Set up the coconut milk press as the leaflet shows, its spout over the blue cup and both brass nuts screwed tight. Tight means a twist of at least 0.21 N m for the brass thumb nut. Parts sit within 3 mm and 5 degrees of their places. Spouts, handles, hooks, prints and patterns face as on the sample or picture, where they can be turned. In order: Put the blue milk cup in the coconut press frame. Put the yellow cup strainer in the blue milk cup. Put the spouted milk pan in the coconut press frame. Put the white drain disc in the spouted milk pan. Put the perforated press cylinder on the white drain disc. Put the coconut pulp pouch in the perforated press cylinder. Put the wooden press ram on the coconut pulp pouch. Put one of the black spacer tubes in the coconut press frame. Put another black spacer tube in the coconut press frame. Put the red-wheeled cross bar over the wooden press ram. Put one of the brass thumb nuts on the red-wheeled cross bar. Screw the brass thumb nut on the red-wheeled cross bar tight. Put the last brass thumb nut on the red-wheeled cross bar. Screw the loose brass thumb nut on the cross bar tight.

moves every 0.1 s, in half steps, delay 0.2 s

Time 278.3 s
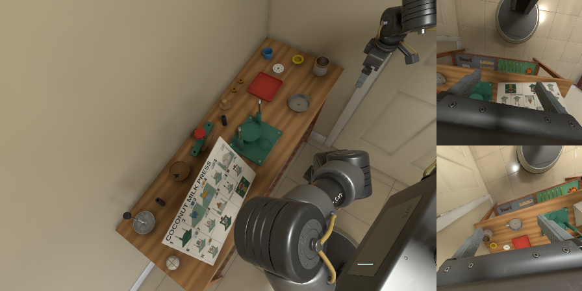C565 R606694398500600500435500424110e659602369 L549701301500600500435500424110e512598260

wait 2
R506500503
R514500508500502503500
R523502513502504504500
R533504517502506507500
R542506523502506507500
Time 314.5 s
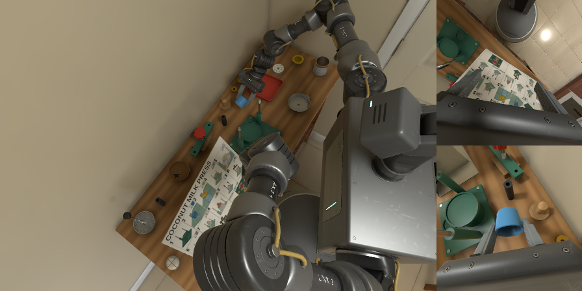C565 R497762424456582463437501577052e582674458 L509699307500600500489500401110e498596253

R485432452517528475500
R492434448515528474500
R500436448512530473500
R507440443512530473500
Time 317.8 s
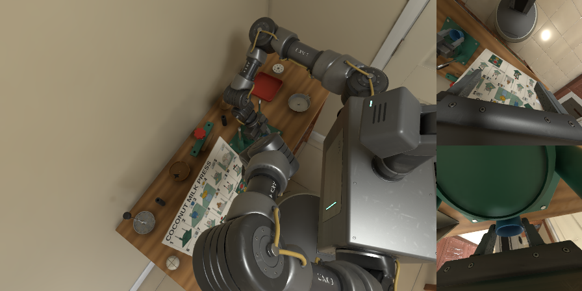C565 R525774376547583470554500584052e524678435 L509699307500600500489500401110e498596253

R498510501
R500510500
R500512500
R500510500
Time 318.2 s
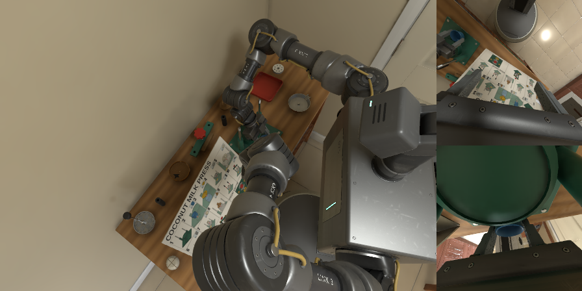C565 R524776377547583470554500584052e523679434 L509699307500600500489500401110e498596253

R500506500500500500512
hold
R500500500
hold
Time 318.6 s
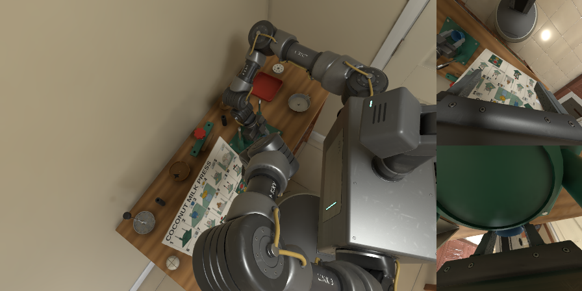C565 R524778377547583470554500584059e523680434 L509699307500600500489500401110e498596253

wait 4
R502484499
R500466500501500502500
R498444501502500508500
R496428501506500513500
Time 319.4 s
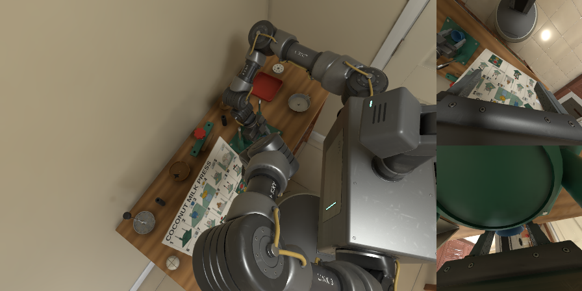C565 R524776377547583470554500584064e524678435 L509699307500600500489500401110e498596253

R491414505509500516500
R485410511512500519500
R468416523512500519500
R452430534514500518500e511430507
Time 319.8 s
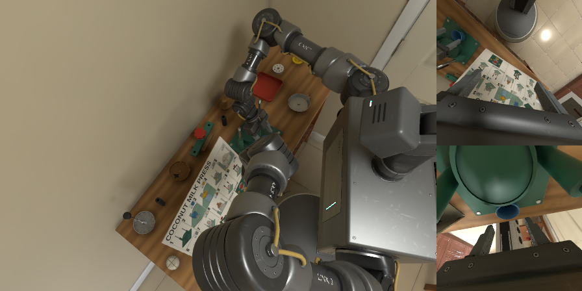C565 R523761378539589474554501584064e528667439 L509699307500600500489500401110e498596253

R433452553515500520500
R423472567516500522500
R426488583514500523500
R433492593514500523500
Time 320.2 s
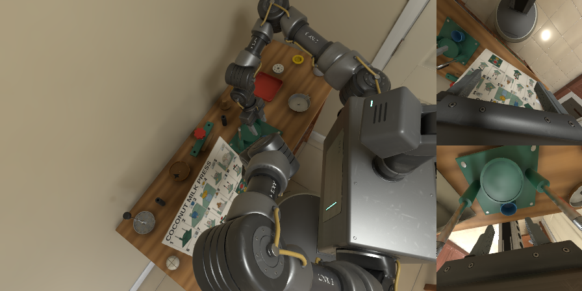C565 R513749386526595483554500584064e531656440 L509699307500600500489500401110e498596253

R444498600516500522500
R450504600516500522500
R462508590515500520500
R470508577512500519500e533500519
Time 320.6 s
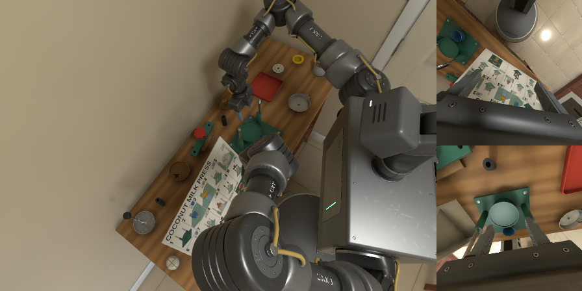C565 R500748404511599492554500584064e537655444 L509699307500600500489500401110e498596253

R482508554508500512500
R490506535504500507500
R495502516
hold
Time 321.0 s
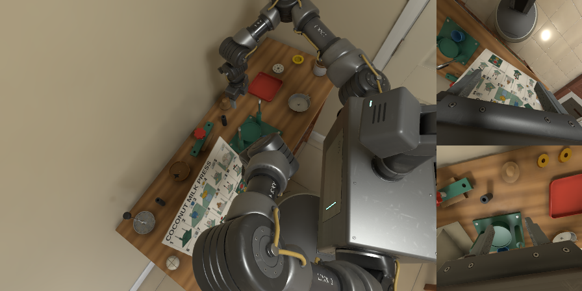C565 R495749417501600499554500584064e541655447 L509699307500600500489500401110e498596253

hold
hold
hold
B500500499
B498500490
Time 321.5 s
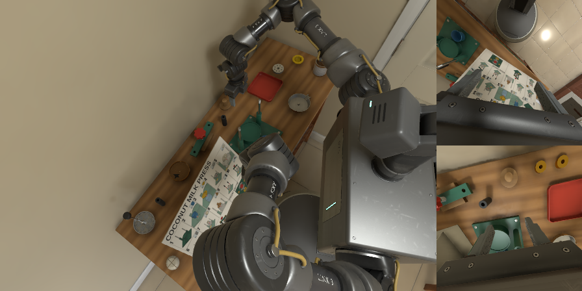C565 R494749419500600500554500584064e542655447 L509699307500600500489500401110e498596253

B494500474
R504500501 B489500457
R508500504 L508498504 B486501443
R510498504 B484501434
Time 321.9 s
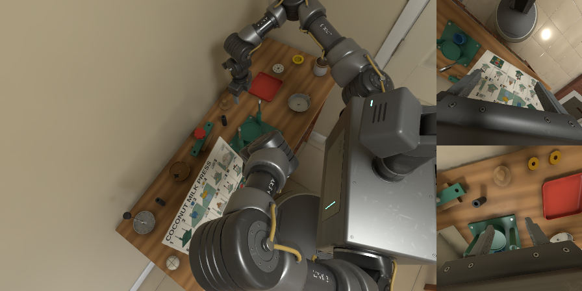C565 R504749424500600500559500580064e554655449 L511699312500600500483500401110e497596258

B484501433
L500500500 B486501440
B488501450
B491500465
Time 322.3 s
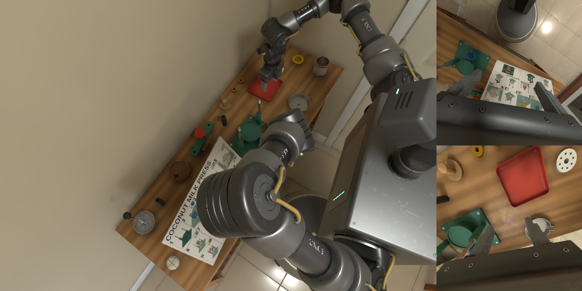C565 R538749437499600500574501567064e591655452 L524699325500600500464500407110e498596275

R493500497 B495500482
L498500497
R494500499
hold
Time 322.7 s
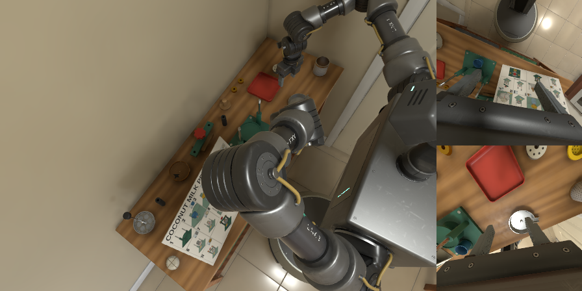C565 R550749439499600500578501562064e604655450 L528699329500600500458500409110e499596281

R499500498
R502500499
hold
hold
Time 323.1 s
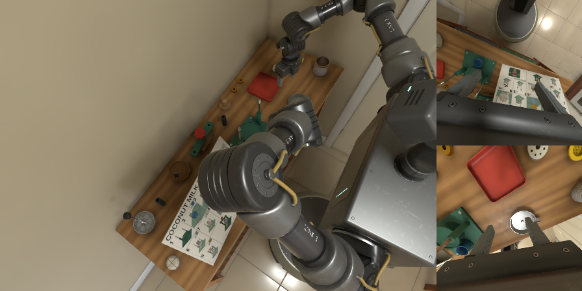C565 R549749439500600500578500562064e603655450 L527699328500600500458500409110e499596280

hold
R506504515
R516510535
R532518563
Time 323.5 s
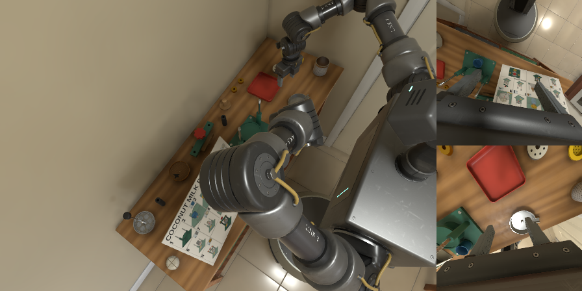C565 R549749440500600500578500562064e604655450 L527699328500600500458500409110e499596280

R542524586
R546528603
R546530605500500500512
R543532605502496499500
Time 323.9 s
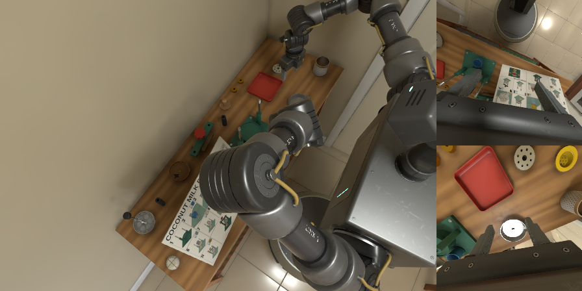C565 R555753452500600499578500562064e609658451 L527699328500600500458500409110e499596280

R543532605502490499500
R542534603503484500500
R543538602501476502500e496534501
R544544599501472502500e486542501
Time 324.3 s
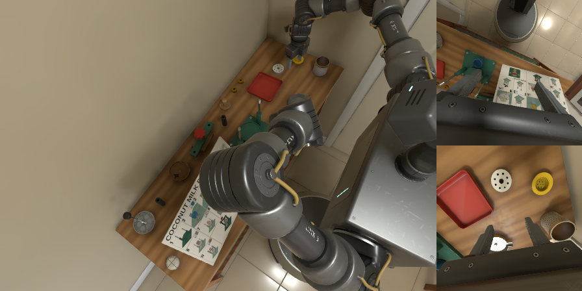C565 R565760476500600499574500567065e613663452 L527699328500600500458500409110e499596280

R542552593500472500500
R530558575502478499500
R521560555503482500500
R511550529e474550492
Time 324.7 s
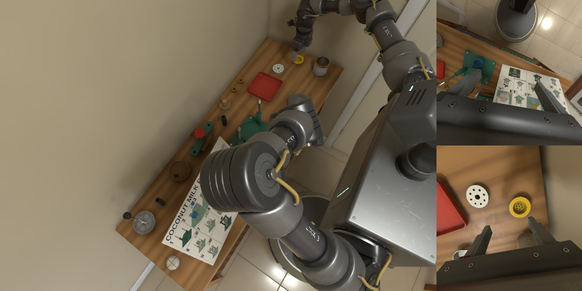C565 R573770494500600499562501579076e608671452 L527699329500600500458500409110e499596280

R506536511e486538495
R501518502
hold
R497498500500500500500
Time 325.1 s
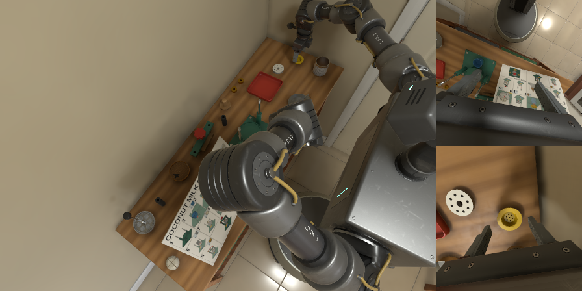C565 R575778498500600500558500581076e604679450 L527699328500600500458500409110e499596281

hold
hold
hold
R502510499
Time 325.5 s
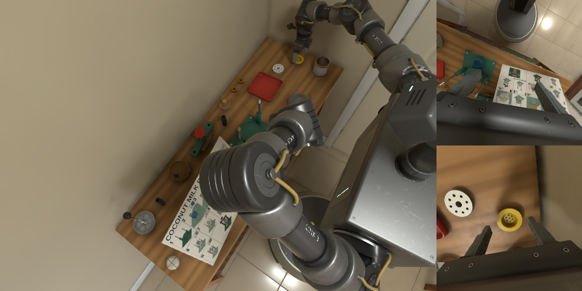C565 R574778498500600500558500581076e603679450 L527699328500600500458500409110e499596281

R502520499
R502530499
R500532500
R500526500
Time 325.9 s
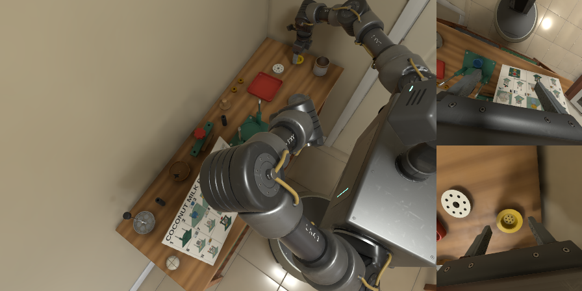C565 R575782498500600500558500582076e602682450 L527699328500600500458500409110e499596280

R500518500
R500508500
R500504500
R500502500
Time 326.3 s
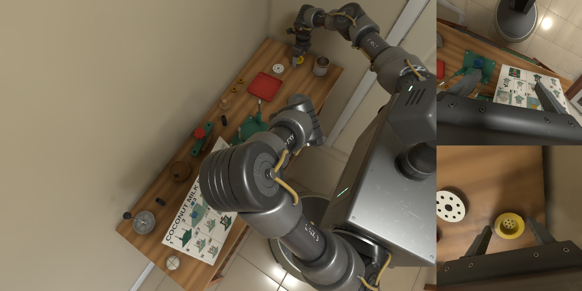C565 R575786498500600500558500582076e600685449 L527699329500600500458500409110e499596280

hold
hold
R500500500500500500479
hold
hold
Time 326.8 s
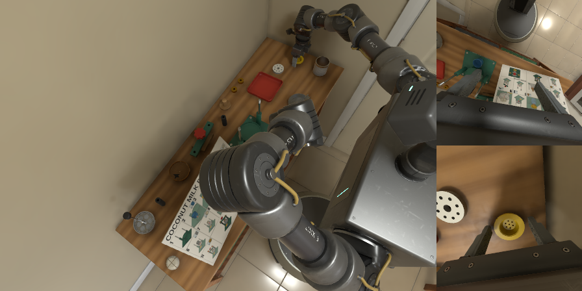C565 R575786498500600500558500581076e600685449 L527699329500600500458500409110e499596280

hold
hold
hold
hold
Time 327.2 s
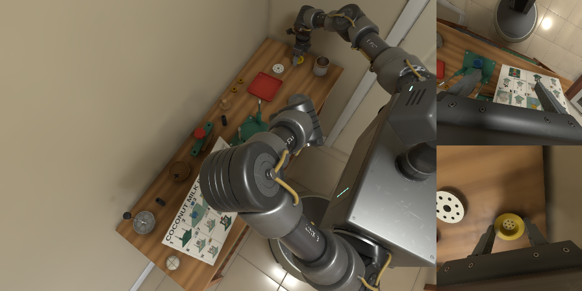C565 R575786498500600500558500581057e600685449 L527699328500600500458500409110e499596280

R500500497500500500496
hold
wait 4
R498484497
R495466486
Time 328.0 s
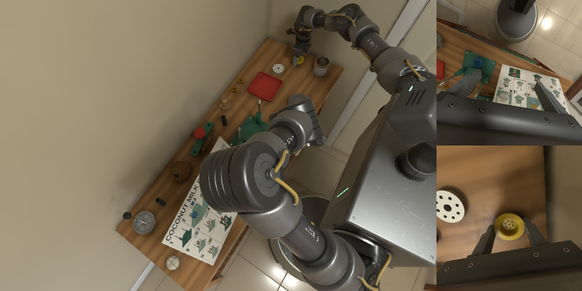C565 R575786498500600500558500581057e600685449 L527699328500600500458500409110e499596280

R482450459
R468442427
R458442407
R457448398
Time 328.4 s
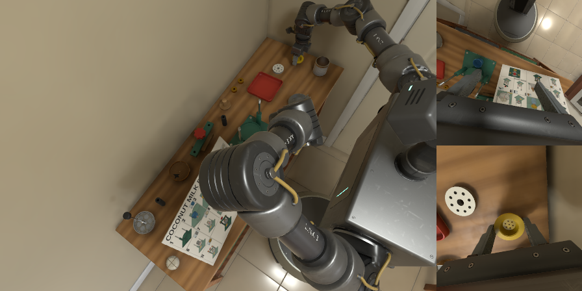C565 R571778491500600500558500581057e608677451 L527699329500600500458500409110e499596281

R455456396
R455462396e502474503
R451464394
R452468391
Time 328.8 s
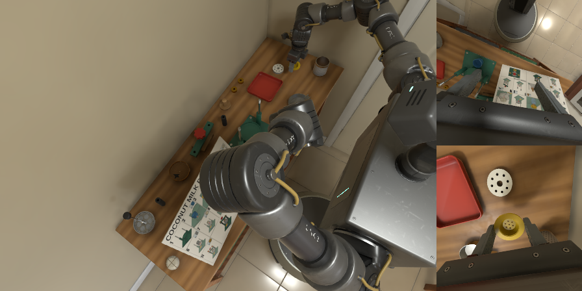C565 R563769471499600501558500581057e614671452 L527699328500600500458500409110e499596280

R452472391
R453476393
R452478391
R452480391
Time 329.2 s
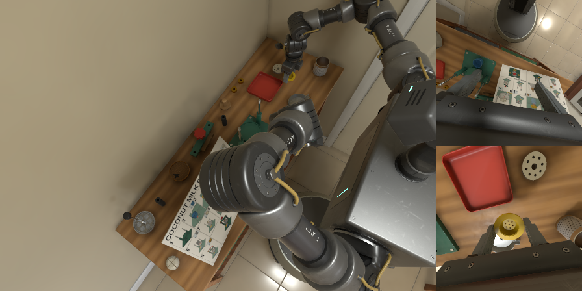C565 R553763450499600500558500581057e608668452 L527699328500600500458500409110e499596280

R451482390e426492488 Le500500500
R452484389e417480482 Le500500500
R452486389499496498500e411476477
R454486387499492498500e405480469
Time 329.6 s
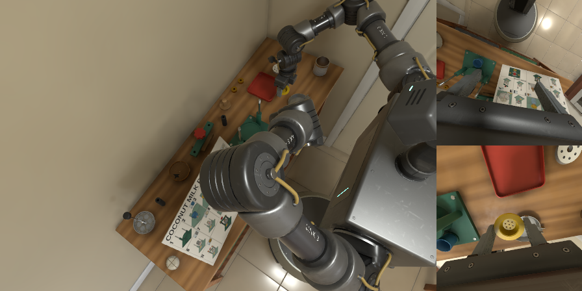C565 R544759428500600500558500581057e595666449 L527699329500600500458500409110e499596281

R455488389500490500500e407488465
R453488390500490500500e403490457
R456494391500490500500e397480445
R455498389500490500500e398480439
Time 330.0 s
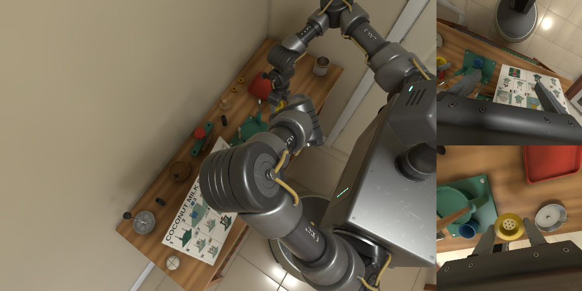C565 R536757409500600500554500584057e581663445 L527699328500600500458500409110e499596280

R456512391e403502433
R460528395e412526436
R468546419e431540444
R477558445498500501500
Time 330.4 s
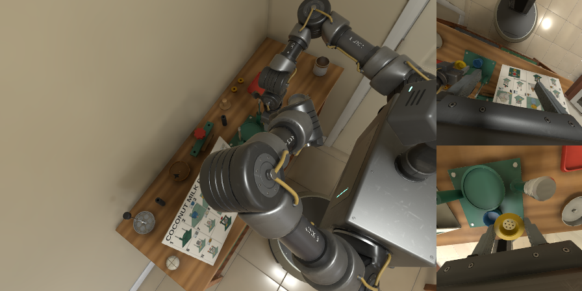C565 R526759385501600501549499587057e557663429 L527699328500600500458500409110e499597280

R490558473
R497536490
R502520499
hold
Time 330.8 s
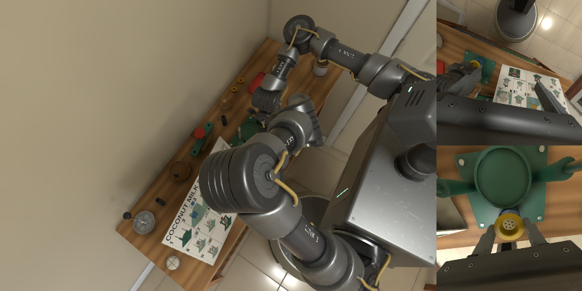C565 R523769377500600500549500587057e550671423 L527699329500600500458500409110e499596280

hold
hold
hold
R500500500
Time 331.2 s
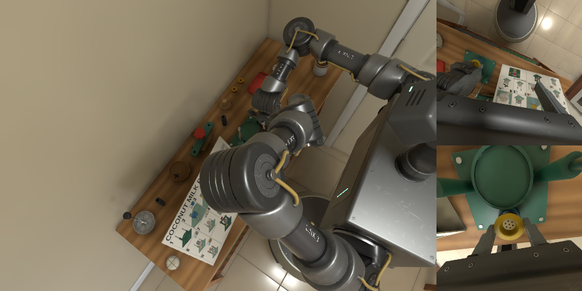C565 R523770377500600500549500587057e550672424 L527699328500600500458500409110e499596280

R500504500
R502508499
R502512499
R499512498
R499512498
